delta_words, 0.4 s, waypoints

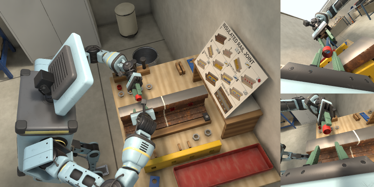R -123 1050 692, -19 58 79, 97 0 23, 49. L -135 1054 785, 25 0 -97, -50 86 -12, 32. Base. Camera 1316, -9 79 60, 99 12 0

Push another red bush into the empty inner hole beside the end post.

R near 1 L right 4 near 12 tipaway 0 close 14
